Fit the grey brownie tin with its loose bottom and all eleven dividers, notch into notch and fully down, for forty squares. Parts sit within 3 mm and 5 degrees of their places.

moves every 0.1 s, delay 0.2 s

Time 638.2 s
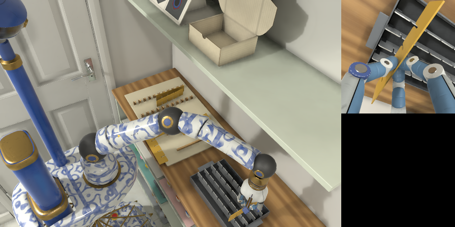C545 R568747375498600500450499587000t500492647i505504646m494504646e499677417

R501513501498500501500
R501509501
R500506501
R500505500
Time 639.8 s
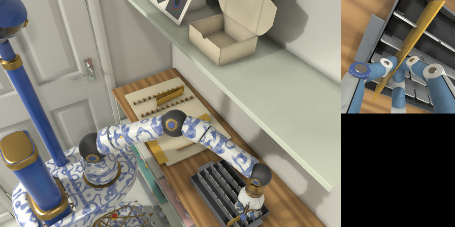C545 R568763375497600498450501587000t500492647i505504646m494504646e502682419

hold
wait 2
R499499500t500513493i485490490m514491490
R499499501t500504498i495497497m505497497
R499497501t500499500i501500500m499500500
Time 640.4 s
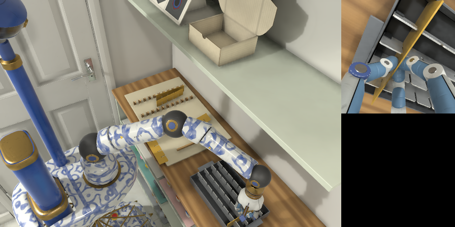C545 R568764375497600498450501587000t500492647i505504646m494504646e502683419

R499495501t500499500i501501500m499501500
R499492500t500499500i501501500m499501500
R500490499t500499499i502501499m498501499
R502490497t500495499i505503499m496502499
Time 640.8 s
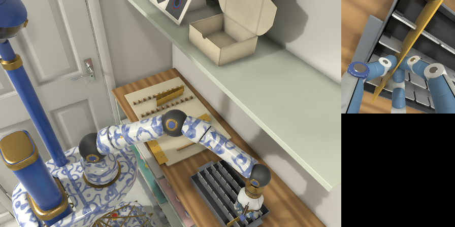C545 R567763375497600498450501587003t500489647i507505647m492505646e502682420

R503492495t500494499i506502500m495502500
R503496495t500496500
R503499495m497501501
R502504496i502500500
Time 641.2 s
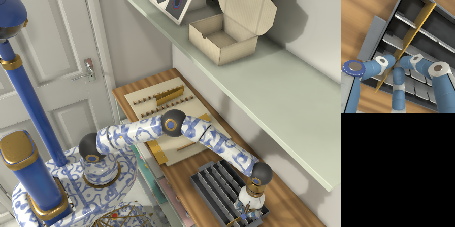C545 R568760374497600498450501587011t500485646i510507646m489507646e502681418

R501507498e502506501
R500507500
R500504501
R500503500
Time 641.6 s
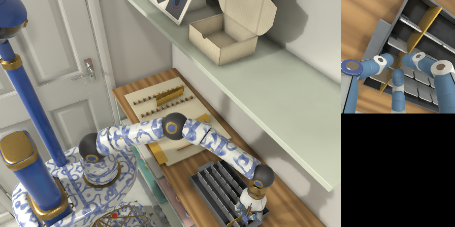C545 R569761373497600498450501587016t500484647i513508646m487508646e502683417

R500503500
hold
Rm499501501
Ri500501501
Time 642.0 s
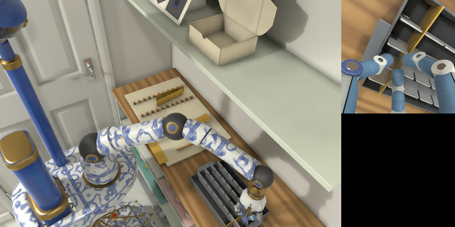C545 R569762373498600498450501587015t500484647i514507646m487507646e503684417

Rm498501501
R500502500
R500495500m498502502
R500487502500500499500i500502501
R496479510500500497500i500501500m500501501
R490476522499500495500m501499499
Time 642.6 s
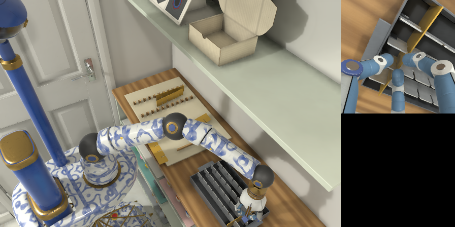C545 R569760373497600498450501587017t500484647i514508647m485508647e503684417

R484481538498500491500i500499500e474458544
R479490551498500488500i500499500e464454552
R474496560499501485500e455453549
R472499563500501484500
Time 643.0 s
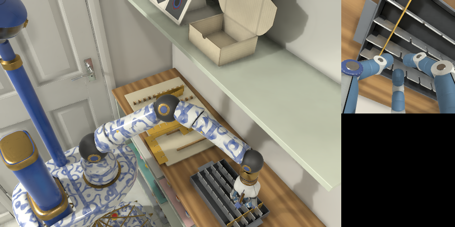C545 R565753384508600496450507586016t500484647i514508647m486508647e496671427

R470501563501500483500e444455520
R470501563503500483500e445457498
R471501562505500484500e450463482
R472501563507499486500e460472474
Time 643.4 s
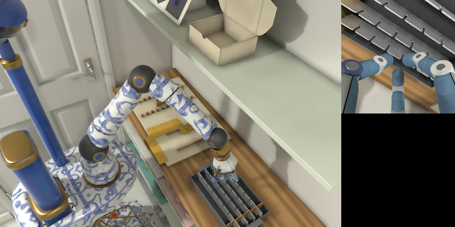C545 R554752411532595497453519586016t500484647i514508647m486508647e475652443

R473500563508499489500e471480473
R474499562509498492500
R475499563510498496500
R475500563510498500500
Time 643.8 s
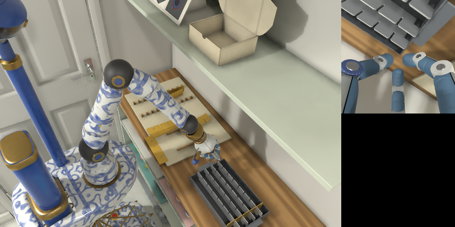C545 R544752437550587506456519588016t500484647i514508647m486508647e458639434

R475500565510497503500
R475499564510497504500
R475499564509497504500
R475499565509497505500
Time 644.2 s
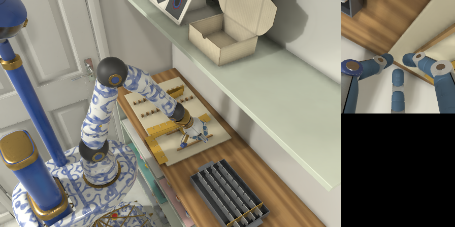C545 R533752464550585519454507588016t500484647i514508647m486508647e452637434

R475499565507497507500
R475499565505498509500
R475499566501498512500
R475499566498498514500
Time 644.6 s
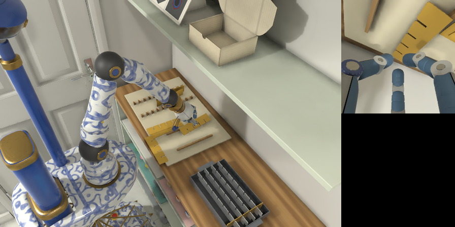C545 R523752491542586529451494587016t500484647i514508647m486508647e449638444

R475499566495498515500
R475499567492499516500
R475500567490499515500
R475500566489500514500
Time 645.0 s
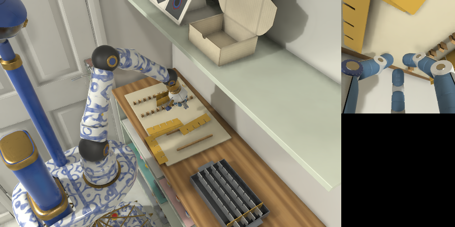C545 R512752517524594525451489587016t500484647i514508647m486508647e442645463

R476500563489500512500
R477500559489500510500
R481504549491500508500e513550532
R486508538494500506500
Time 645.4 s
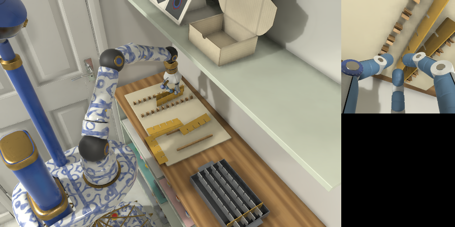C545 R502752543506599508453496588016t500484647i514508647m486508647e442661483

R492512523497499504500
R497514510499499502500
R499509502500500501500
hold
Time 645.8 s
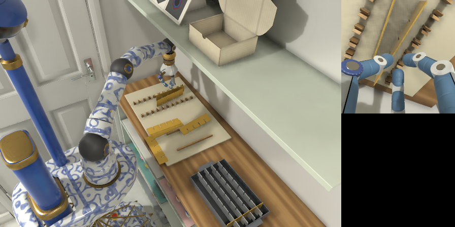C545 R497756557499600498453501588016t500484647i514508647m486508647e447680493

hold
hold
hold
R502501499
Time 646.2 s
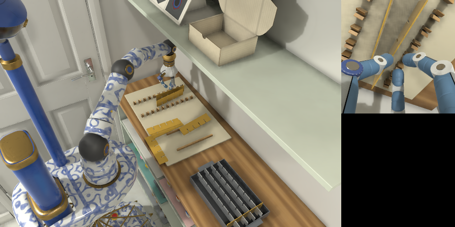C545 R497758557499600499454501589016t500484647i514508647m486508647e448682494

R504502498500500499500
R503505498
R501507499
R500509500
R500509500
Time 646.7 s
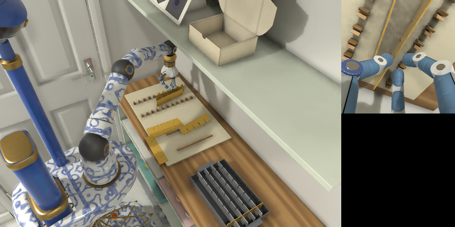C545 R498759556500600499454501589016t500484647i514508647m486508647e448682494

R500509500
R500508500
R501507500
R500506499
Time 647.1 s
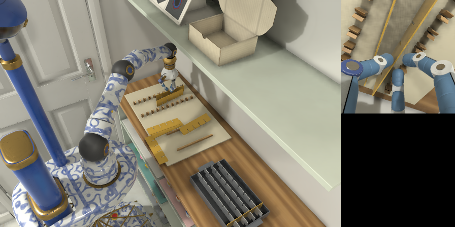C545 R498763556500600499453501588016t500484647i514508647m486508647e448683495

hold
R500501500
hold
Rt500505500i495497500m504498500
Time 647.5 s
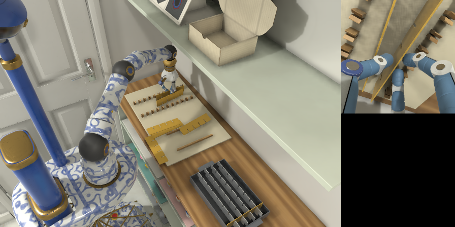C545 R498765556500600499453501589016t500484647i514508647m486508647e448684495

hold
Rt500505500i495497500m504498500
Rt500505500i495497499m505497500
Rt500505500i495497499
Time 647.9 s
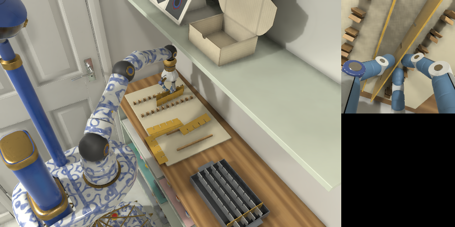C545 R498765556500600499453501588010t500487647i511506647m488507647e449684495

Rt500500499i495497500m505497500
Rt500502499i498498499m502498499
Rt500508496i492494494m509494494
Rt500515492i485491488m516491488
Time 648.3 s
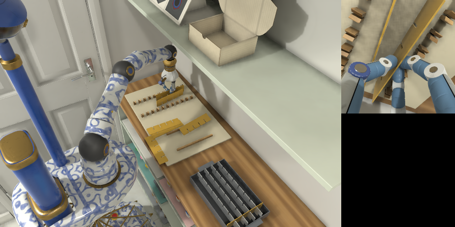C545 R498765556500600499453501589003t500490648i507505647m492505647e449684495

Rt500518490i480488485m520488485
hold
hold
R500493500
